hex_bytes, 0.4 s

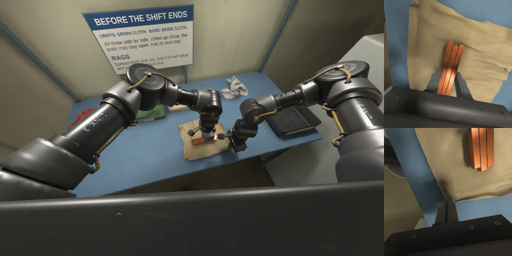R 212 648 290, -2 100 5, -24 -5 97, 2. L 71 637 333, 0 100 0, -24 0 97, 32. Base. Head -3 57. Camera 666, 0 84 54, 100 0 0

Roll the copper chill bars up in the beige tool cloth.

800800800800800800FFF7C580587E800800800DE0800800800800800
